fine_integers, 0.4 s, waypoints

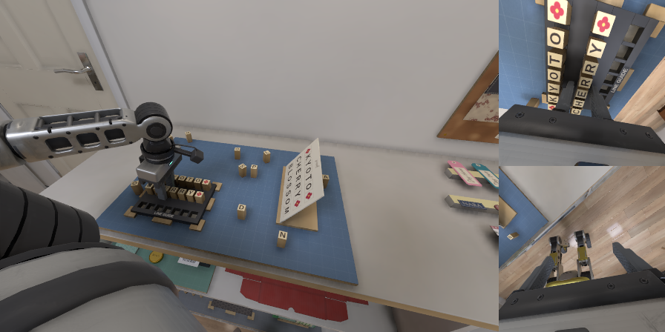R 290 -170 264, 0 0 -100, 0 -100 0, 110. L 258 445 45, -7 15 -99, -91 -42 0, 30. Base. Head 37 40. Camera 108 51 432, 61 46 -65, 60 -80 0
28967,-17014,26384,-31412,15,7,11000,25783,44544,4527,-25672,16401,2135,2986,0,0,0,6481,7016

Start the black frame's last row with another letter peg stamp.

28968,-17022,26398,-31411,16,4,11000,25761,44553,6111,-25670,16401,2129,2986,-2,0,-1,6481,7015
